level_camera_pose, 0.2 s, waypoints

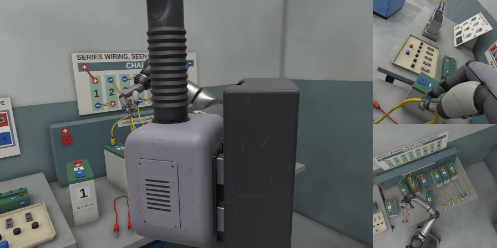R -194 159 871, 8 93 -35, -94 -5 -34, 0, tips 13 34 105, 15 42 105, 5 38 53, -8 36 47. Base. Camera 503, -1 22 97, 100 4 0
R451540468508593465406495466000t500500500i500500500m500500500r500500500 B500500500

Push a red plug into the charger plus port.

R453537468512594468406500465000t500518493i502483492
